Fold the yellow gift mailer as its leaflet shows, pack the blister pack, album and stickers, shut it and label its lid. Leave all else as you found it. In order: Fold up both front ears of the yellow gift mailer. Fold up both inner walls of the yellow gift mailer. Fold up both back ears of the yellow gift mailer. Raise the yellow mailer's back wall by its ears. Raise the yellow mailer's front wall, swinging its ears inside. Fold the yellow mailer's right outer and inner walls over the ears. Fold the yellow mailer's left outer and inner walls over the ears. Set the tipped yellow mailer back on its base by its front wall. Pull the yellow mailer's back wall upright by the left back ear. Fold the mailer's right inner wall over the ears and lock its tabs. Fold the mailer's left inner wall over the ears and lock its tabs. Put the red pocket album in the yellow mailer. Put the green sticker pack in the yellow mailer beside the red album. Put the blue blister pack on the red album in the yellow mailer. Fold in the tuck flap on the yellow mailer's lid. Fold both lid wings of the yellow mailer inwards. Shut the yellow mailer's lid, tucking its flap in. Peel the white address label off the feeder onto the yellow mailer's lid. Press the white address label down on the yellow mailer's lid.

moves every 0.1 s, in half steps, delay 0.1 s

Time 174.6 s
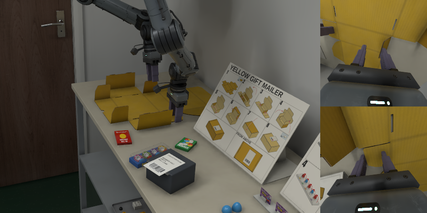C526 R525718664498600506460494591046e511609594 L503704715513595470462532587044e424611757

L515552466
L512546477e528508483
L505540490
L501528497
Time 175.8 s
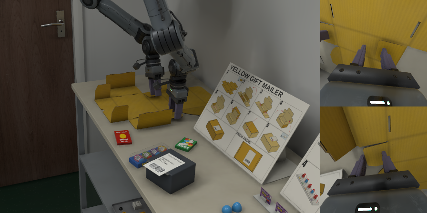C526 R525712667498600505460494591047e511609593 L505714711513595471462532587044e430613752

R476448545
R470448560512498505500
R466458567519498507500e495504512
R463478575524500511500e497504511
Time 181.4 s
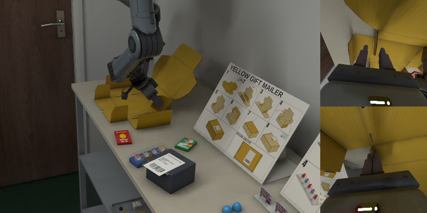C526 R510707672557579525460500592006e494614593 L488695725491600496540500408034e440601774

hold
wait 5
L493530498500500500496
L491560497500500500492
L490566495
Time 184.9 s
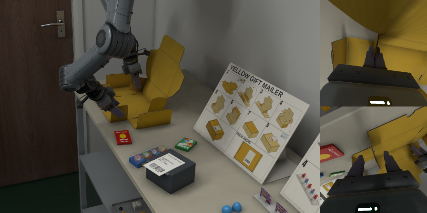C526 R470708652555570545461474589058e469610581 L484710723523597510540500408006e434599777

R504514499
hold
R501500497500500500461
hold
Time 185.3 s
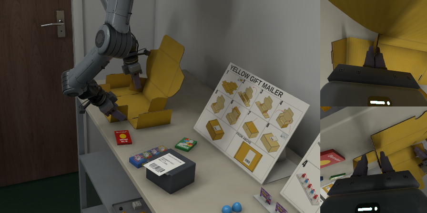C526 R471710652555570545461474589017e469611582 L484710723523597510540500408006e434600777

hold
hold
R501500497497500503500
R504498499492500515500
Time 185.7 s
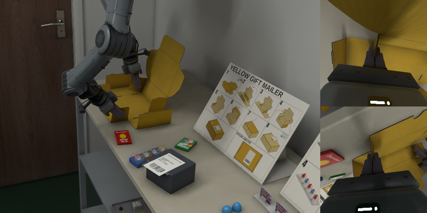C526 R471709652554572544462474589007e470610582 L484710723523597510540500408006e434600777

R509496501487500527500
R511494501485498532500
R513494502485498534500e563486466
R511496503485500534500
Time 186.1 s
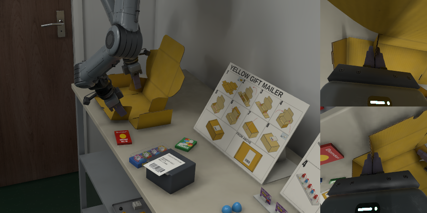C526 R473708653537585537467475591007e481608574 L484710723523597510540500408006e434600777

R512496505484500534500
R513498507484500534500
R513498507484500534500
R513500508480498531500
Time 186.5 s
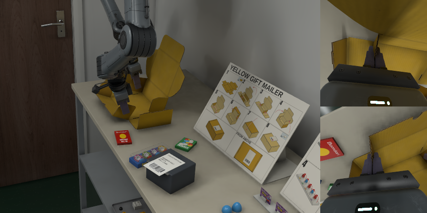C526 R475707654514596526472478594007e490605569 L484710723523597510540500409006e434599777

R514500510477494528500
R514502512477492528500
R516504512477494528500
R516506510479494526500e467530554
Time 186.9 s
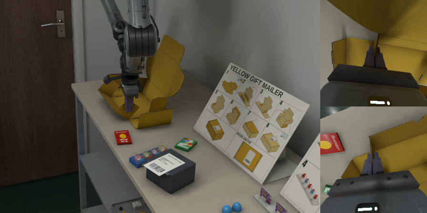C526 R478706656491599509470488595007e488607573 L484711723523597510541500409006e434599777

R516508510479492526500e466536571
R518510511479490521500
R521514512481490519500
R528522516486490509500
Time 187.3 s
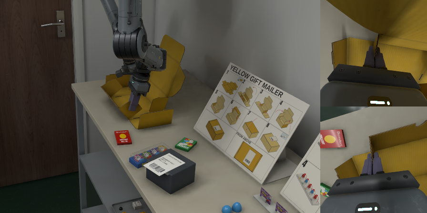C526 R481706658473596493464497593007e481614591 L484710723523597510540500409006e434600777

R537530518491492499500 L497506499502500499500
R536540516 L495508497505500490500
R531542511 L492510496510502478500
R516530503 L490512495511502476500
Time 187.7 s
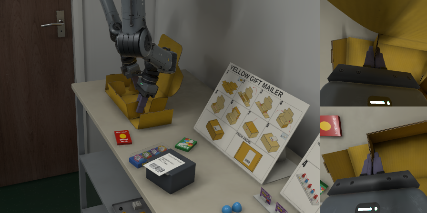C526 R489713662472595488460500592007e487616601 L483711723535593515540500408006e436600776

L490512495511500476500
R497510497 L491512497511500476500
L491510497512500477500
R497510497501498497500 L493508498506500486500
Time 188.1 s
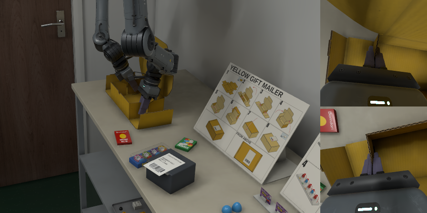C526 R489713663472595488460500592007e487616601 L482713723550584522540500408006e440605768

hold
hold
R497506497501500497518
R495496497501500497530
R491458497
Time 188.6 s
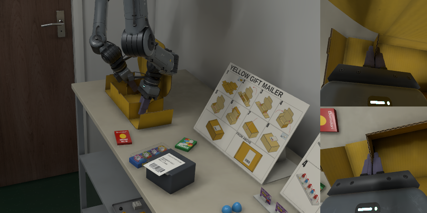C526 R489713663472595488460500592006e487616600 L482713722550584522540500408006e440605768

R492422496503500497540e452498488
R505426490512502498529e458494473 L498504501503500497500
R519448479520502498526
R526466469527504498500
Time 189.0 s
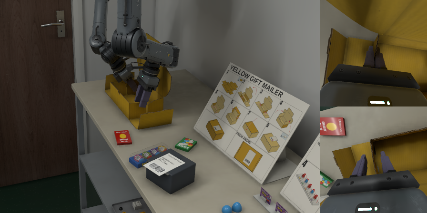C526 R490699661474596494461495592055e479615593 L482713723550584522540500409006e440605768

R530476468531504499511
R532480469535504499500
R532480469537504499512
R534480468535506497500
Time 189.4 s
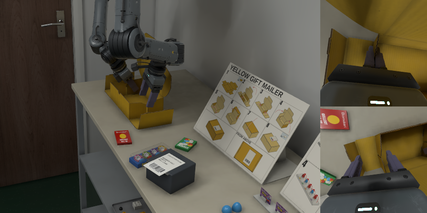C526 R496694654475595518463474589078e480607573 L482713723550584522540500408006e440605768

R534478468535506497511
R534478468537504497500
R533482471535504497500 L499504498501500496500
R523506487533504504500 L499504498498500494500
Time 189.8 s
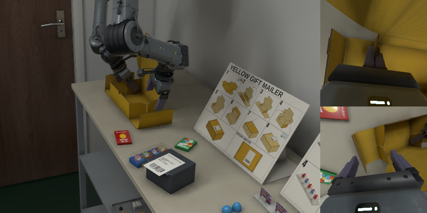C526 R505688646478586546466449579094e478599560 L482713723550584522540500408006e440605768

R512534505532502509500 L498504501493500492500
R505552515524500509500 L498504501491500490500
R498562520515500508500 L498504501491500492500
R493570523
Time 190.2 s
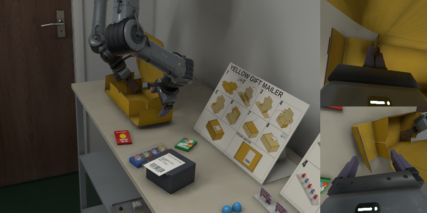C526 R507697648473575560470434569094e481603566 L481713723552583518540494409006e439604770

R488568523 L499504498498500494500
R488542523500500500500
R491516519
R491504518 L499504498
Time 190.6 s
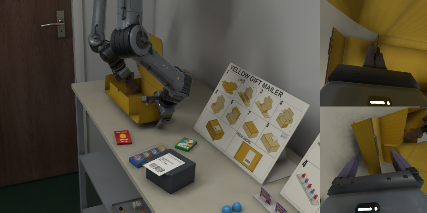C526 R504708654473573562471432567094e482608574 L481713723553583516540492409006e439604770

R489498518
R491480518497500499500
R492464513495500497500
R492460515495500497500 L499504498503500497500
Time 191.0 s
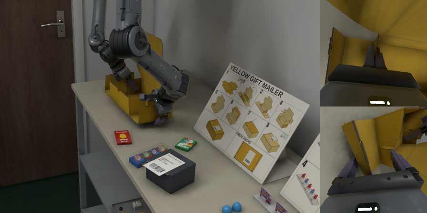C526 R503706657473575561470433568094e480607573 L481713723553583516540492409006e439604771

R489462524497500499500 L501504497506500500500
R484466534 L501504496508500500500
R482472541500500500500 L501504496510502499500
R480478544498500501500 L501504496510502499500
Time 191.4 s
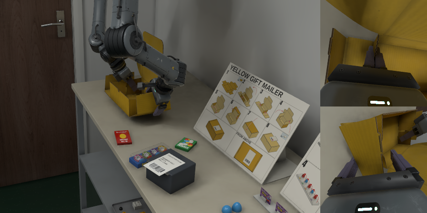C526 R500697664474577559469436570094e477607572 L481713723551584519541496409006e439604769

R480482544497500499500 L501504497508500500500
R480488544497500499500 L501504497506500498500
R483496539497500499485
R491502519497500499500
